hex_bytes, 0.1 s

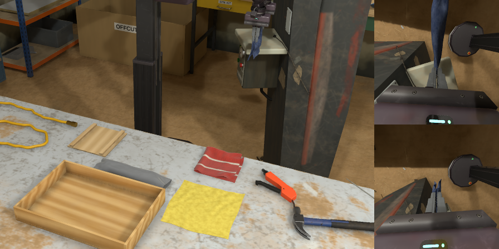R 344 786 2046, 0 100 0, -96 0 29, 3. L 397 787 2223, 0 100 0, -96 0 29, 3. Base. Camera 1114, 2 53 85, 100 -3 0

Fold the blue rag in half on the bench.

804802800800800800F5A8048027FF800800800F5F81079A739
